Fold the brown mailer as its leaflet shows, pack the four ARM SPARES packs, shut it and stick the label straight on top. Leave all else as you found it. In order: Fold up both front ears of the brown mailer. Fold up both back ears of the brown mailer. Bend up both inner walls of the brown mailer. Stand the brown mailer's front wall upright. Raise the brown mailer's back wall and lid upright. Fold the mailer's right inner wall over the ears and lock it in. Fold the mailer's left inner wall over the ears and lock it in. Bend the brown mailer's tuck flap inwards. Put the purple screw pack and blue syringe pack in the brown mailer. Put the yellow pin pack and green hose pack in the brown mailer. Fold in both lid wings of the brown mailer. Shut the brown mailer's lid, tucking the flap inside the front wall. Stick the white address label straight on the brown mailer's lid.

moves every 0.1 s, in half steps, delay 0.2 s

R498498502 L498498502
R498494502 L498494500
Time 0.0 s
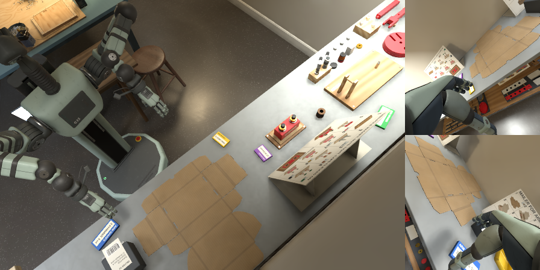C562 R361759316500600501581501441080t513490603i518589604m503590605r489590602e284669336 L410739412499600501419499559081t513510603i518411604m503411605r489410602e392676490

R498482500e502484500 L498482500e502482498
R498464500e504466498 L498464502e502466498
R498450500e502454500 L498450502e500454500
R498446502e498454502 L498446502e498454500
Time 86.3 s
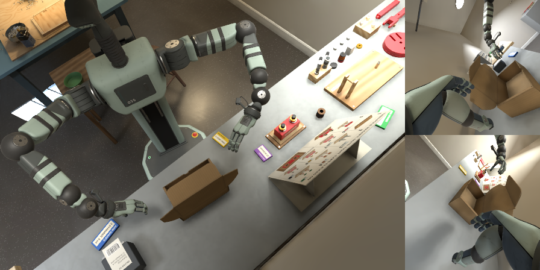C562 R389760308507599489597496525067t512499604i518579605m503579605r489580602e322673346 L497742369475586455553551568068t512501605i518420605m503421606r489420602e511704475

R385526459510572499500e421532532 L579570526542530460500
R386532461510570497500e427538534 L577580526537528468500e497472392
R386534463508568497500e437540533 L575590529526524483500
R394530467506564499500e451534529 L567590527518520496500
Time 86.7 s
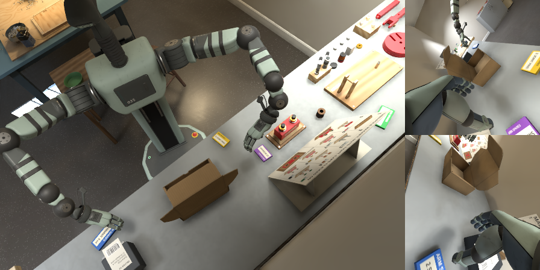C562 R365765300503600494596496473067t512499604i518579605m503579605r489580602e304677353 L515755375496599485578512561068t512501605i518420605m503421606r489420602e513695457

R434518481504542500500 L544558520508512501500
R475506494 L517522508
hold
hold
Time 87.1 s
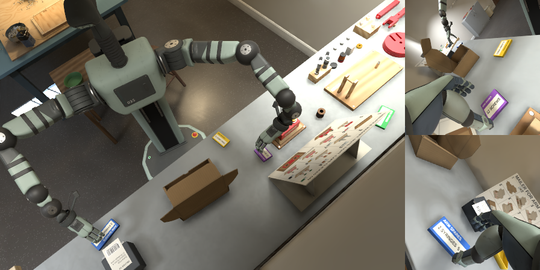C562 R347771294502600498580497440067t512499604i518579605m503579605r489580602e293685359 L526769380498600496585504552068t512501605i518420605m503421606r489420602e511696439

hold
hold
R500498500 L500502500
R500498500
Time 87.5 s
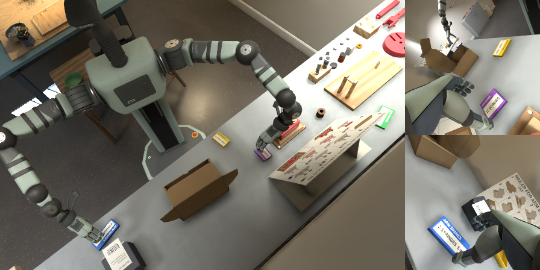C562 R347770295502600497580497440067t512499604i518579605m503579605r489580602e293685359 L526769380499600496585503552068t512501605i518420605m503421606r489420602e511696439

hold
hold
R514544497 L485546495500498500500e504518500
R525586493 L475588488500494500500
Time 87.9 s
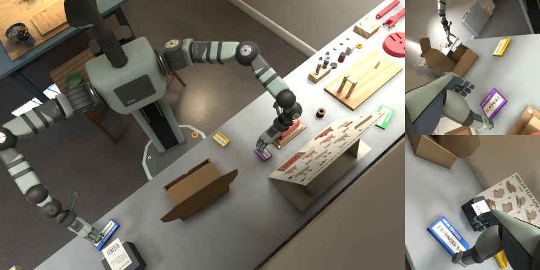C562 R348770294502600497580497440067t512499604i518579605m503579605r489580602e293685359 L526770380499600496585503552068t512501605i518420605m503421606r489420602e511696439

R522594496 L479592490
R512568499 L491566493
R502542502 L496542500
R498524504 L496526504
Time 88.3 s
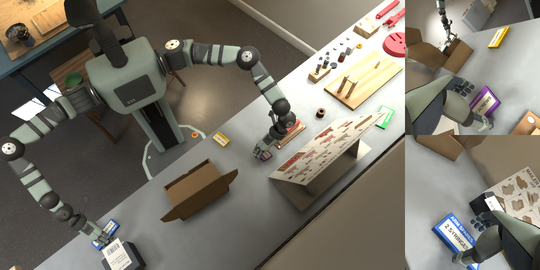C562 R351785293501600498580497440067t512499604i518579605m503579605r489580602e299689352 L523785377499600497584503554068t512501605i518420605m503421606r489420602e511702438

R498512504 Lt500499500
L501512506
hold
Rt501500501 Lt502497500
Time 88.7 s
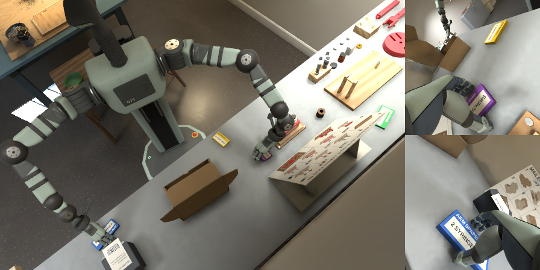C562 R352789293502600497580496440067t512499604i518579605m503579605r489580602e302692349 L523788377500600496584503554070t511503604i518420605m503421606r489420602e511705437

Rt501504501i500497500m500498500r500497500 L500512504i500502500m500501500r500502500
Rt501508500i500494500m500495500r500494500 L500514504t501494500i500506500m500505500r500505500
R496512504t501511500i500491500m500491500r500491500 Lt501490501i500509500m500509500r500509500
Rt501513500i500490500m500490500r500490500 Lt501487501i500510500m500512500r500510500
